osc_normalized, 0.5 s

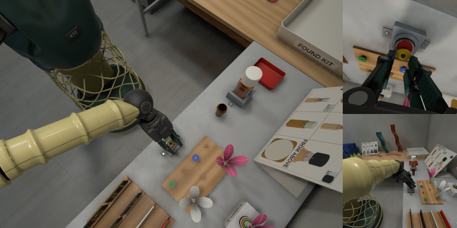R 746 -45 75, 53 0 -85, 1 100 1, 27. Camera 860 -121 784, -26 22 -94, 74 67 -5

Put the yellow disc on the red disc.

[0.001, -0.001, -0.069, 0.000, 0.000, 0.000, 0.58]
